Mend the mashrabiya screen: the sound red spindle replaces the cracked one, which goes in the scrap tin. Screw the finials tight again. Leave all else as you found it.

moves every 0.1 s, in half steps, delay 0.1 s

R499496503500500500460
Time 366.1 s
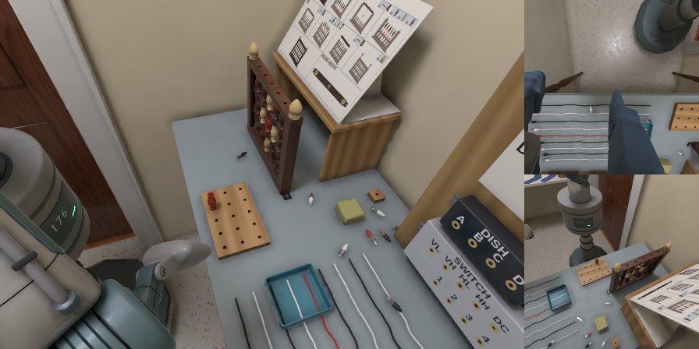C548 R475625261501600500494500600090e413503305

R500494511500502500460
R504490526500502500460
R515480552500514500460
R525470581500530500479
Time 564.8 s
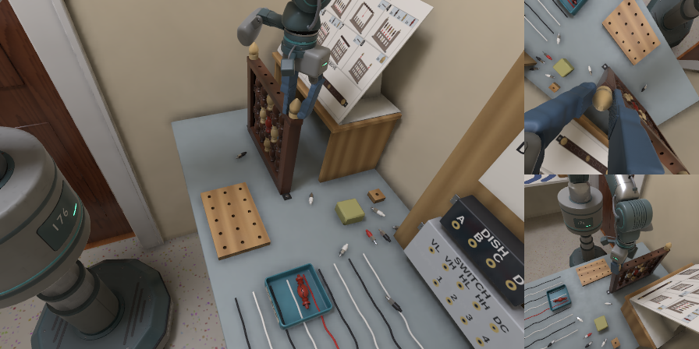C548 R520603393499600500433500575026e432512368

R507496506499606498500
R508496503499606498500
R510496502499606498500
R508496499499606498500
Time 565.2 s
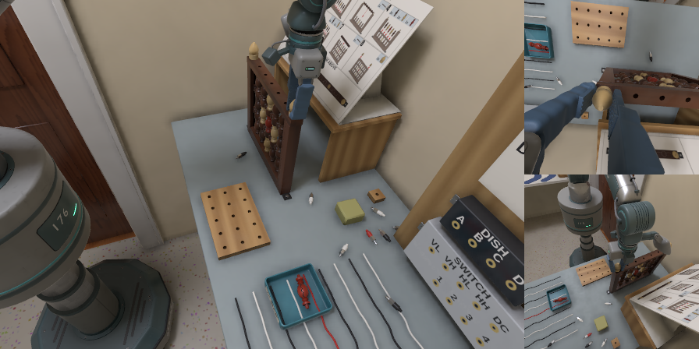C548 R523603394499600500505500600026e434515368

R509496496499606498500
R508496494499606498500
R506496493497606499500
R505496491497606499500
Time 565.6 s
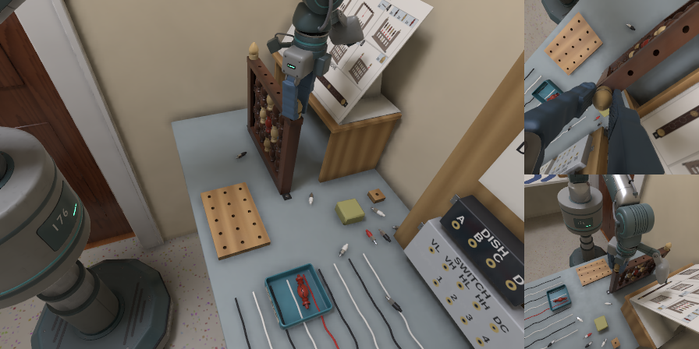C548 R525603392500600501573500568026e435517368

R502496490497606499500
R500496489497606499500
R500496489497606499500
R495496489498606501500
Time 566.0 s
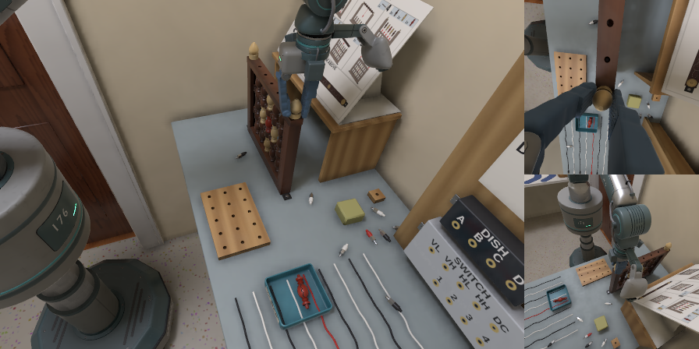C548 R526603390500600501600500497026e435517367

R494496490498606501500
R492496490498606501500
R491496493498604501500
R491496495498588501500
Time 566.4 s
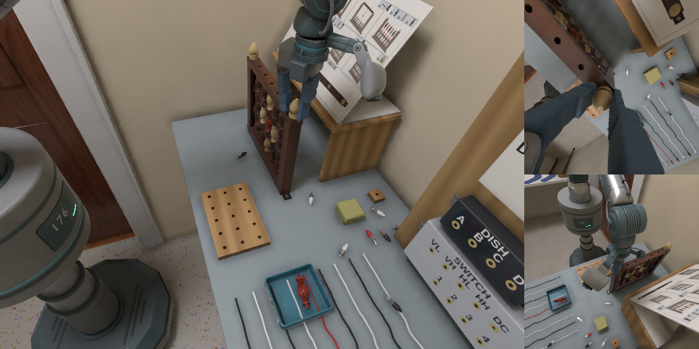C548 R524603388500600500570500428026e434515366

R492496497500566500500
R495496498500536500500
hold
R498496501500502500500
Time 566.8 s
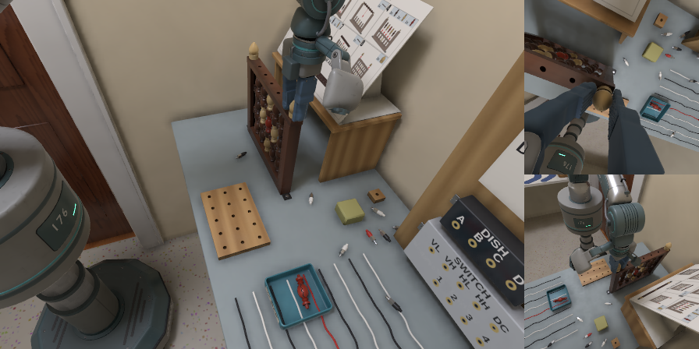C548 R524603387500600500545500410026e434514365

hold
hold
R498496501500498500514
hold
hold
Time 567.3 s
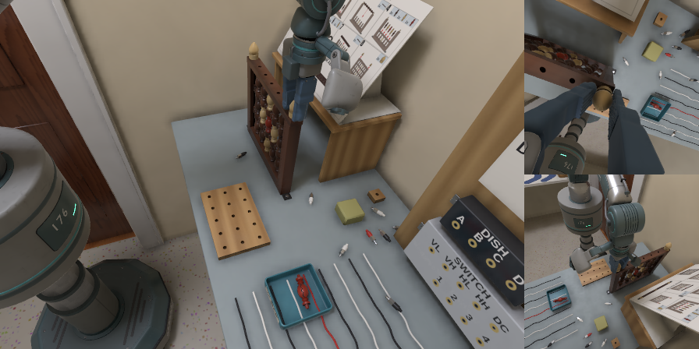C548 R524603387500600500544500410026e434514365

R498498501500500500500
R498498501500496500500
R502498499500476500500
R506498500500450500500
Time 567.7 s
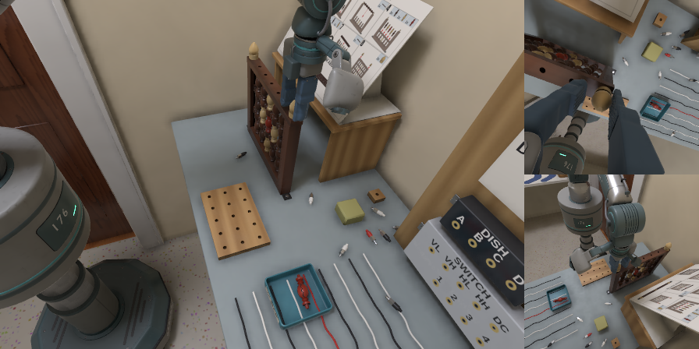C548 R524603387500600500546500411040e434515365

R508498503500422500500
R508496508502404499500
R505498511502396499500
R503498512502394499500
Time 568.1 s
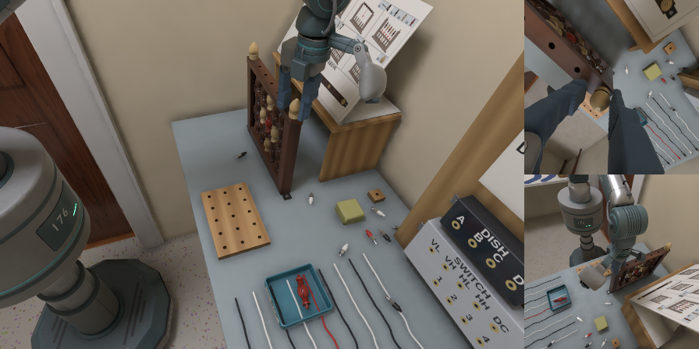C548 R526603388500600500588500452040e436517366

R499498513500394500500
R497496514500394500500
R494496516502394499500
R492496512502394499500
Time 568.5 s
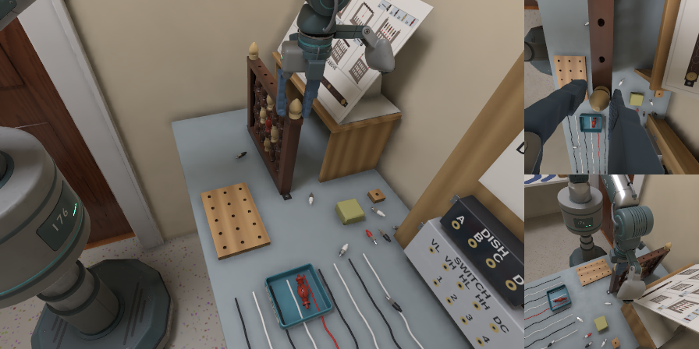C548 R526603392500600499596500528040e436518368

R489498511502394499500
R486498508503394501500
R483496507501394502500
R483496505500394500500
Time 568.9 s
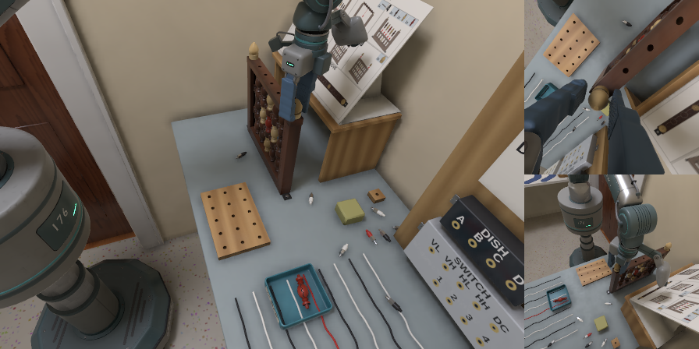C548 R524603394500600500549500587040e434516369

R481496501502394499500
R480498498501394502500
R482496492501394502500
R484498492501394502500
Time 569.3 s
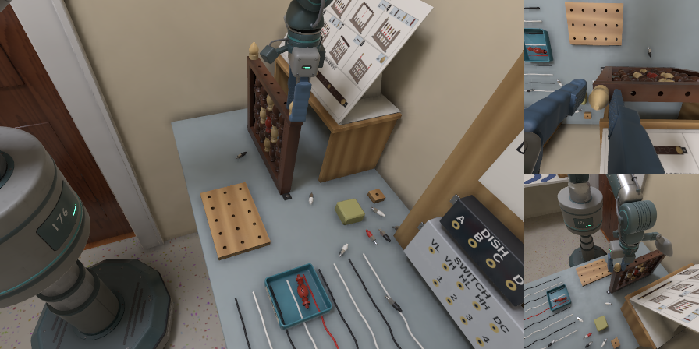C548 R521603395500600500473500596040e432513369

R485498489501394502500
R486496486500394500500
R488496486500394500500
R491498484501396502500
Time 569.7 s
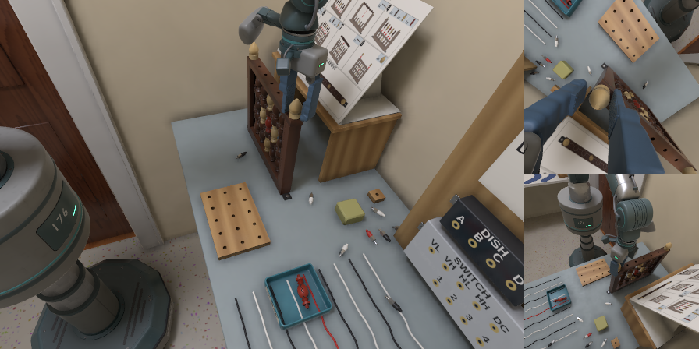C548 R519603393501600500413501550040e430510367

R495498483501396502500
R499498481500398500500
R503496486500412500500
R505496491500434500460
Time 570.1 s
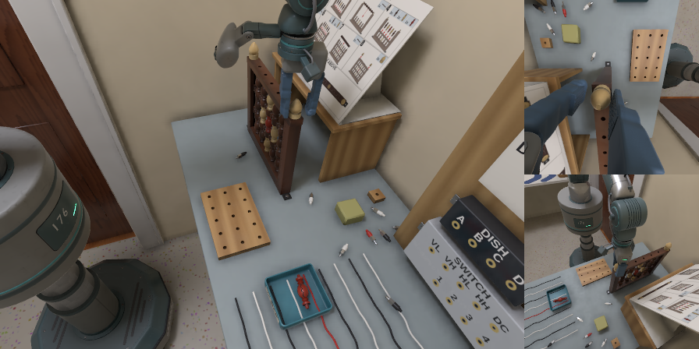C548 R518603389500600501403501477040e430510366

R503498497500464500500
hold
hold
R497498499497506499500
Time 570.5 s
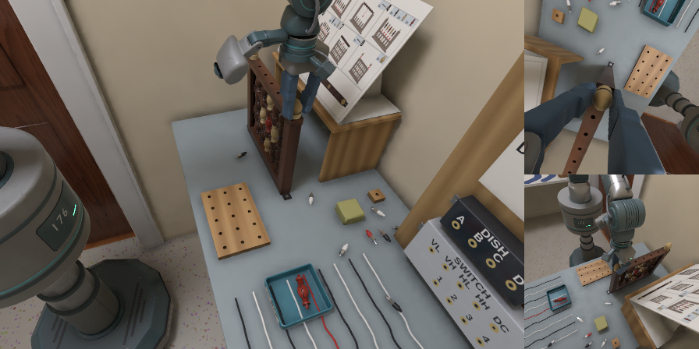C548 R519603389500600501410500456026e431510366

R496498502497524499500
R495498504500548500500
R497498508500576500500
R498498510500596500500
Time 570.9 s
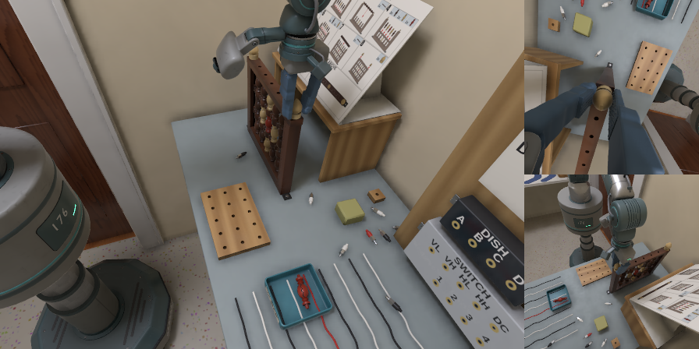C548 R519603389500600500404500472026e430510366

R498498512500604500500
R500498511502606499500
R502498510502606499500
R504498509502606499500
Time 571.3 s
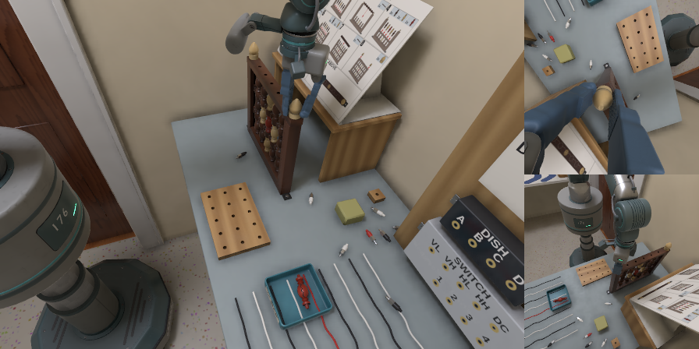C548 R519603392500600499415500552026e431512368

R505498507502606499500
R507498506502606499500
R508498503499606498500
R507498501499606498500
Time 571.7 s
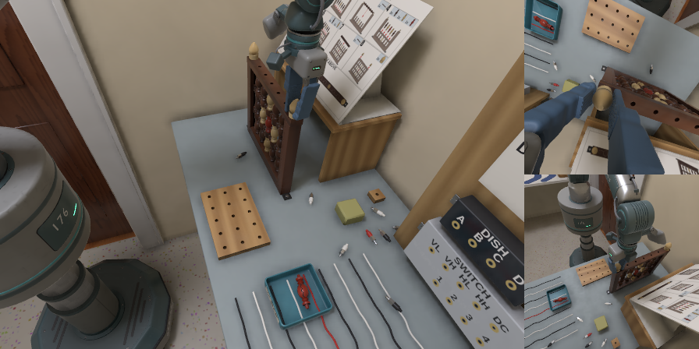C548 R522603393500600500476500597026e433514368

R508498499499606498500
R507498497499606498500
R507498495499606498500
R506498493499606498500
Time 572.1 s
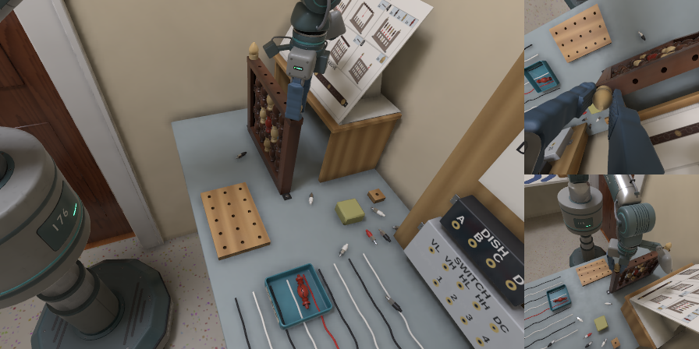C548 R524603393499600500550500586026e435517368

R503498492499606498500
R503498492499606498500
R501498491497608499500
R498498490497608499500
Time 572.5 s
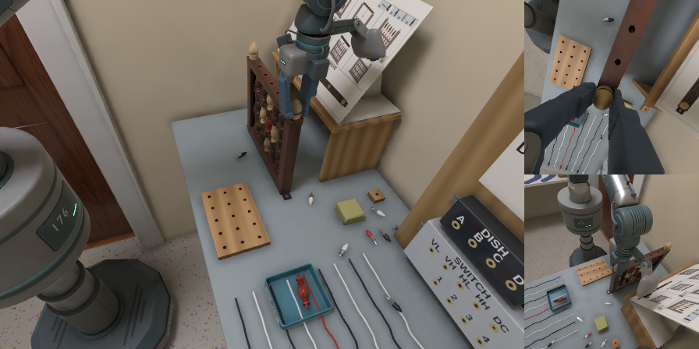C548 R526603391500600501596500526026e436517367

R496498491497606499500
R494498492497606499500
R492498492497606499500
R491498493497604499500
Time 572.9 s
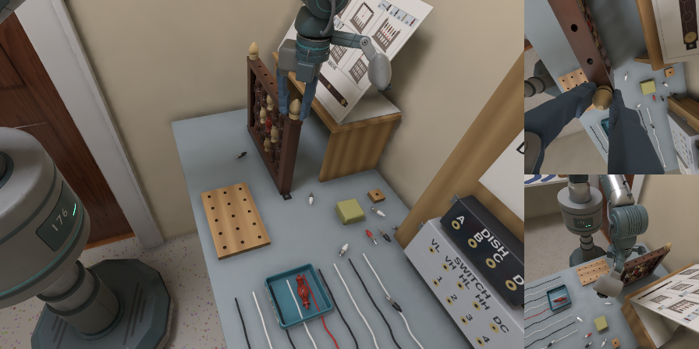C548 R525603388500600501587500451026e435516366

R491498495497588499500
R493498499498566501500
R496498500498536501500
hold
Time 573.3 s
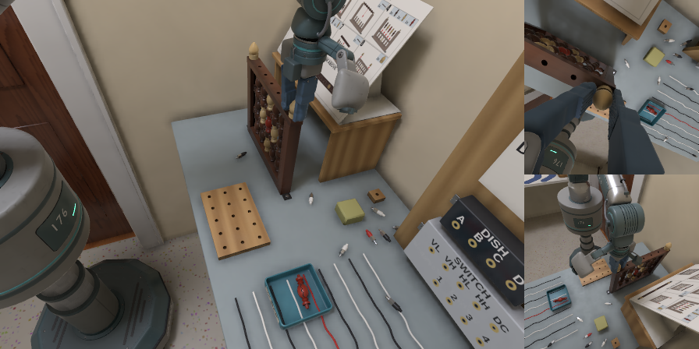C548 R524603387500600501546501411026e434515365

hold
R501498502499500498500
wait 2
R501498502499500498514
hold
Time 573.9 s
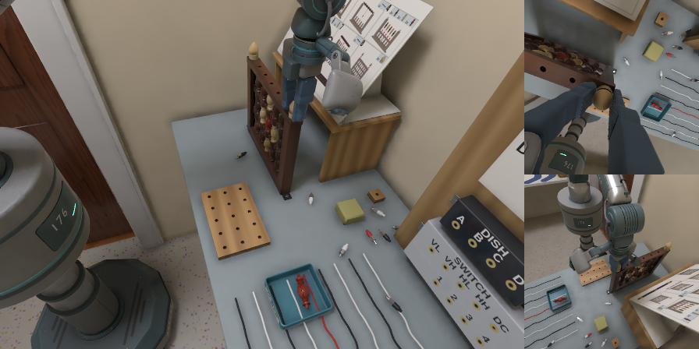C548 R523603387499600500544501410026e434515365

hold
hold
R496496500500494500500
R499494498500474500500
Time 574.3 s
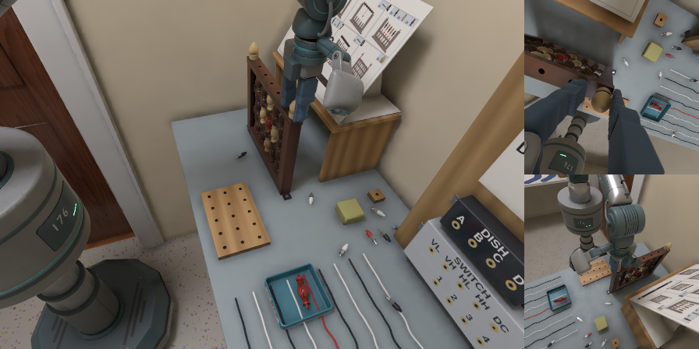C548 R524603387500600500545500411040e434515365

R504496498500450500500
R508496503500424500500
R509498507502404499500
R506498510502396499500
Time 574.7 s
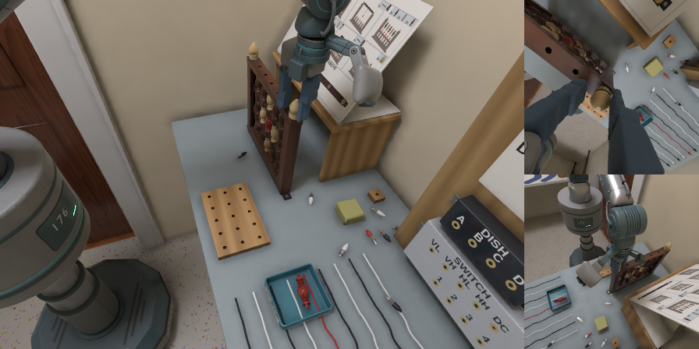C548 R526603388500600500583500444040e436517366

R504498514502394499500
R500496515502394499500
R495498515502394499500
R493498514502394499500
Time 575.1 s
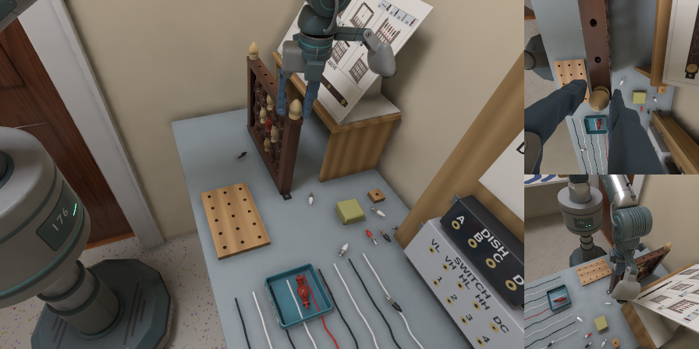C548 R526603391500600500598500519040e436518368

R490496513502394499500
R489496511502394499500
R487496510502394499500
R483498507500394500500
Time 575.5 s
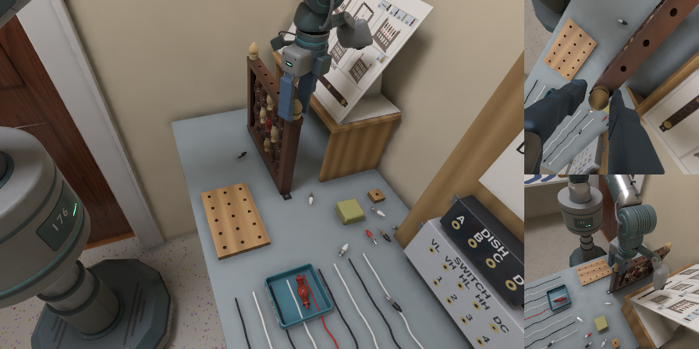C548 R525603394500600500557500582040e435517369

R482496503500394500500
R481498501501394502500
R481496497501394502500
R482498494501396502500
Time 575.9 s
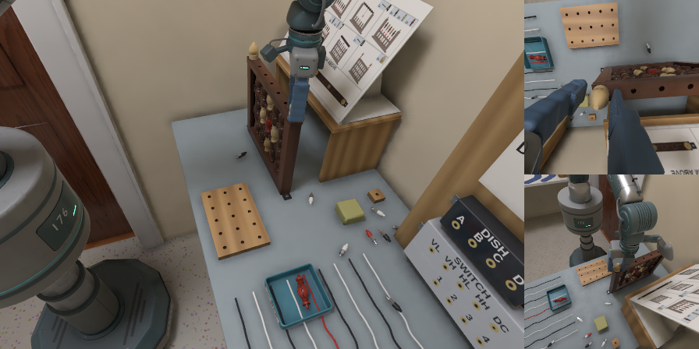C548 R521603395500600500482500598040e433514369

R484496492503396501500
R485498489501394502500
R486496486500394500500
R488498486500394500500
